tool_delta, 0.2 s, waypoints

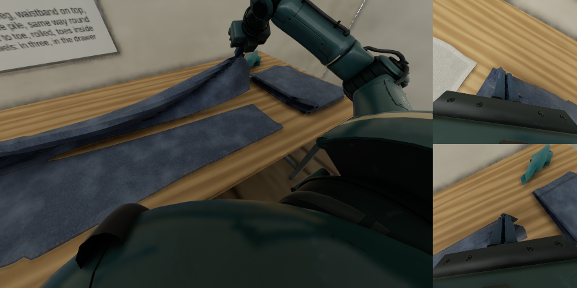R 82 185 593, -16 72 68, 97 -1 24, 4. L -715 230 132, -49 75 45, 67 0 74, 3. Base. Head -30 50. Camera 1210, 0 76 64, 100 0 0

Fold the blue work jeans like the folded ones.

R500501501500500500496 L500500500500500500497 B464500500
